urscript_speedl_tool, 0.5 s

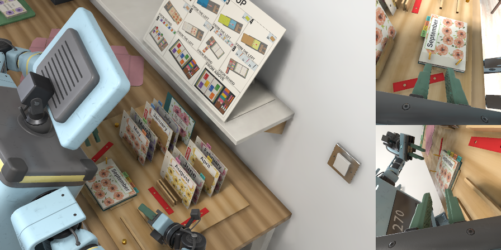R 10 1288 876, -63 27 73, 50 86 11, 24. L -178 1290 1137, 42 68 -60, -82 1 -57, 24. Base. Camera 1380, 7 72 69, 99 -10 0

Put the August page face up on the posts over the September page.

speedl(in_tool([0.123, 0.121, -0.121, -0.02, 0.16, -1.12]), a=5) # right
rq_move(200) # right
speedl(in_tool([0.000, 0.000, 0.000, 0.00, 0.00, 0.00]), a=5) # left
rq_move(199) # left
set_base([0.000, 0.000, 0.000])
